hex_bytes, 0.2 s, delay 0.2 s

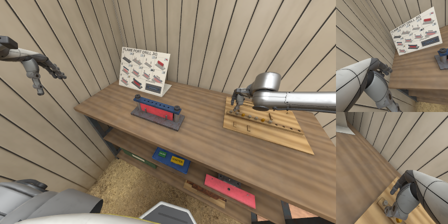R 384 430 498, 0 100 0, 16 0 99, 22, tips 14 22 134, 16 74 135, 6 47 80, -11 44 71. L -459 227 401, 0 100 0, 12 0 -99, 104, tips 9 10 133, 25 -112 135, 6 -113 135, -11 -113 131. Base. Camera 511, 0 69 72, 100 0 0

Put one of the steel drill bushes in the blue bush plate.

80080080080F7FC7F8DDD8008008017FF8338058017FD80B7FD800815800800800800800800000800800800800800800800800800800800800800800800
